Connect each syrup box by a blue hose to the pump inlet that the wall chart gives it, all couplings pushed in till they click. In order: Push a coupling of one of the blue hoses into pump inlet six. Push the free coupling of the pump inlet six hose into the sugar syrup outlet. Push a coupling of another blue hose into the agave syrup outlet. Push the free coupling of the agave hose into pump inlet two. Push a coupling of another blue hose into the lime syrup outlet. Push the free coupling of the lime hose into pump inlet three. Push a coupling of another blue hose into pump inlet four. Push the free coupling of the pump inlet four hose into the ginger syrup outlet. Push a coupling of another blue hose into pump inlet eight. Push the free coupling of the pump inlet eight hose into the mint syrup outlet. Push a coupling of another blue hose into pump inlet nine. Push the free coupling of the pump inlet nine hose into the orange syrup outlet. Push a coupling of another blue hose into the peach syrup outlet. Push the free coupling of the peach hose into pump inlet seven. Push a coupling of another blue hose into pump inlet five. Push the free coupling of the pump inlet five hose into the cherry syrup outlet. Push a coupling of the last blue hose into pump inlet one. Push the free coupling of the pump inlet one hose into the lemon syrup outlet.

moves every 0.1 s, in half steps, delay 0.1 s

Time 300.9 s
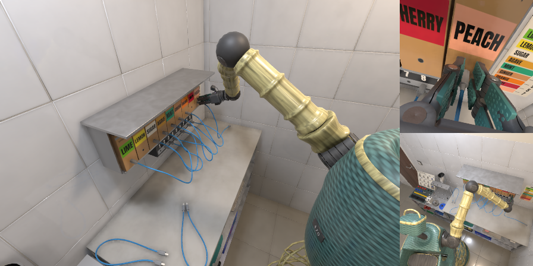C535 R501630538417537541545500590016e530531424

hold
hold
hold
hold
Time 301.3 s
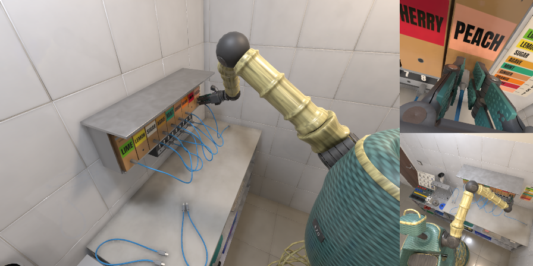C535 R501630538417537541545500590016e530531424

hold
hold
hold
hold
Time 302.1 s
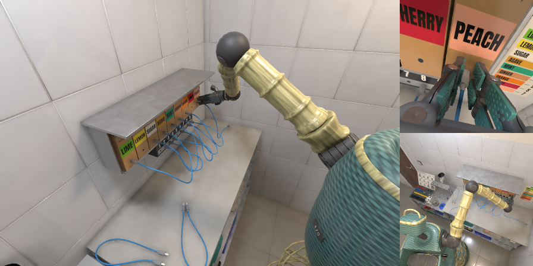C535 R501630538417537541545500590016e530531424

hold
hold
hold
hold
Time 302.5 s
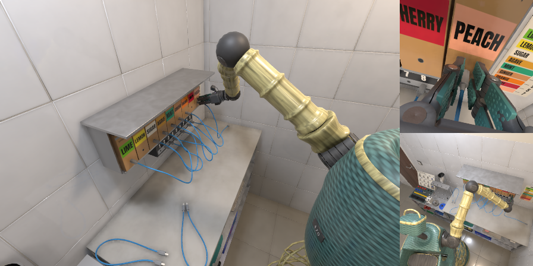C535 R501630538417537541545500590016e530531424

hold
hold
hold
hold
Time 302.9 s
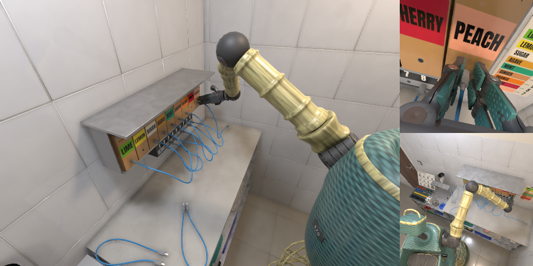C535 R501630538417537541545500590016e530531424

hold
hold
hold
hold
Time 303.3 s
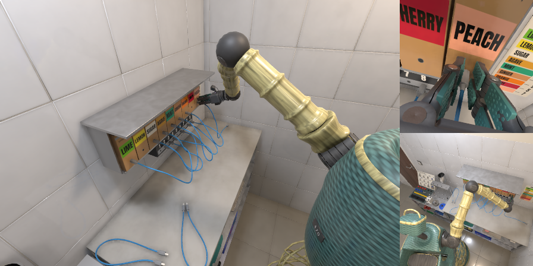C535 R501630538417537541545500590016e530531424

hold
hold
hold
hold
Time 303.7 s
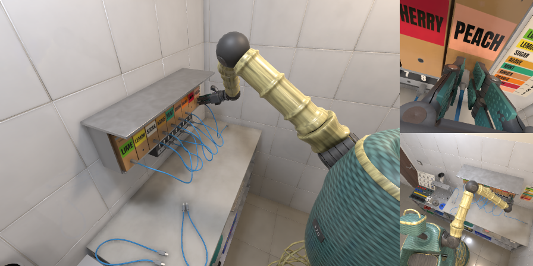C535 R501630538417537541545500590016e530531424

hold
hold
hold
hold
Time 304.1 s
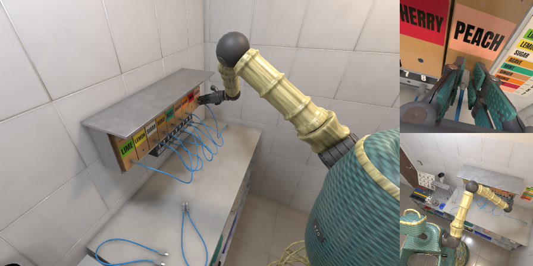C535 R501630538417537541545500590016e530531424

hold
hold
hold
hold
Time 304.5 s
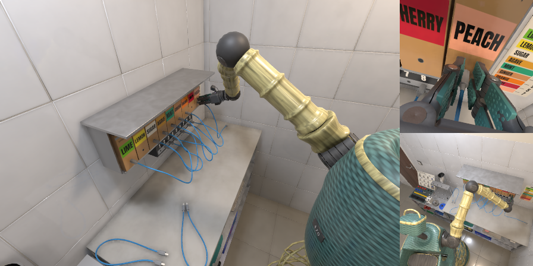C535 R501630538417537541545500590016e530531424

hold
hold
hold
hold
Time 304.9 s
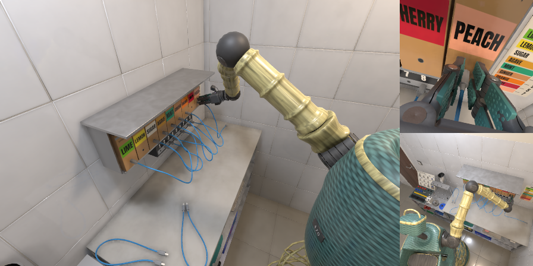C535 R501630538417537541545500590016e530531424

hold
hold
hold
hold
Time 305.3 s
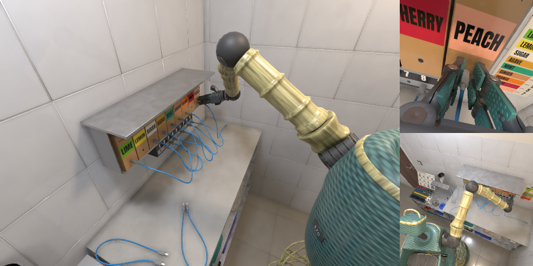C535 R501630538417537541545500590016e530531424

hold
hold
hold
hold
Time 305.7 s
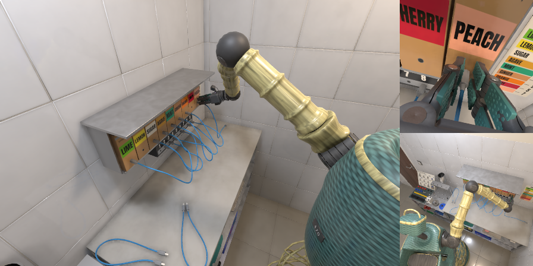C535 R501630538417537541545500590016e530531424

hold
hold
hold
hold
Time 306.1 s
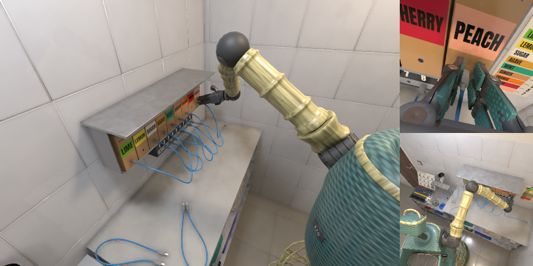C535 R501630538417537541545500590016e530531424

hold
hold
hold
hold
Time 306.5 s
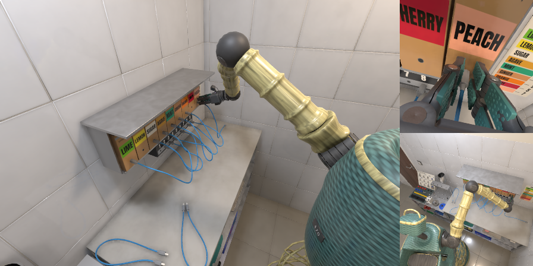C535 R501630538417537541545500590016e530531424

hold
hold
hold
hold
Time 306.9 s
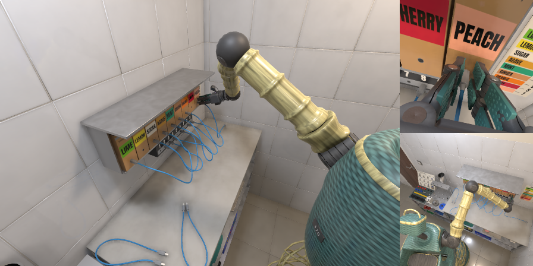C535 R501630538417537541545500590016e530531424

hold
hold
hold
hold
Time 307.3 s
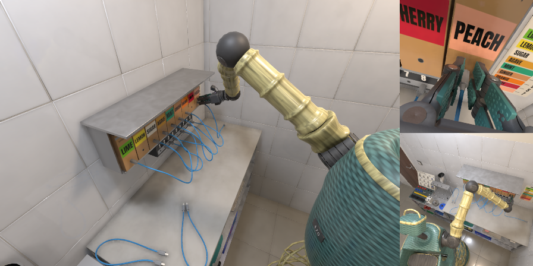C535 R501630538417537541545500590016e530531424

hold
hold
hold
hold
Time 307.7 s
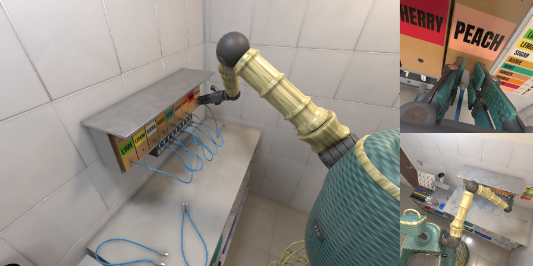C535 R501630538417537541545500590016e530531424

hold
hold
hold
hold
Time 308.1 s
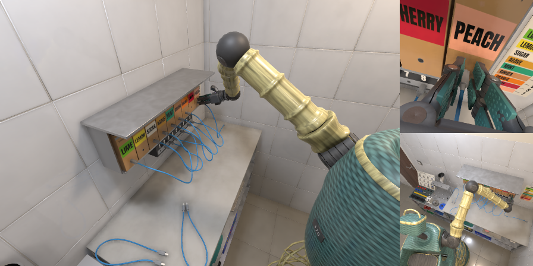C535 R501630538417537541545500590016e530531424

hold
hold
hold
hold
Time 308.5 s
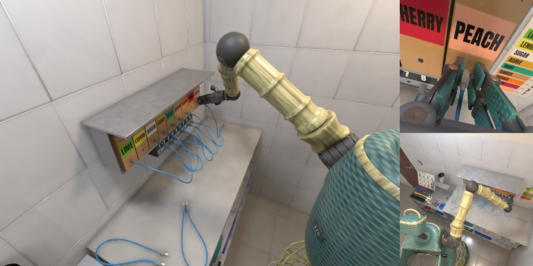C535 R501630538417537541545500590016e530531424

hold
hold
hold
hold
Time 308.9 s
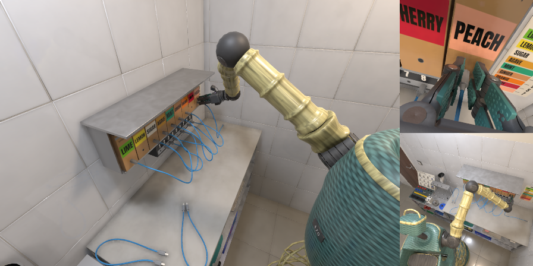C535 R501630538417537541545500590016e530531424

hold
hold
hold
hold
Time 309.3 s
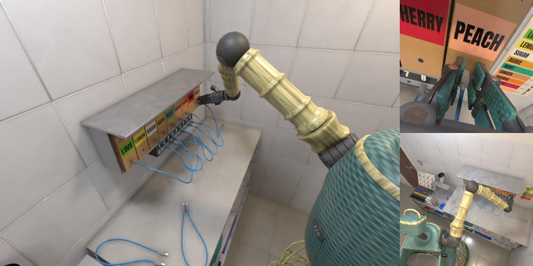C535 R501630538417537541545500590016e530531424

hold
hold
hold
hold
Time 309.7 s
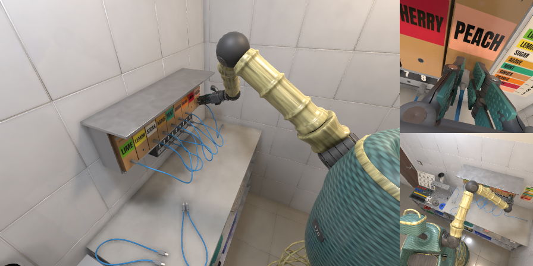C535 R501630538417537541545500590016e530531424

hold
hold
hold
hold
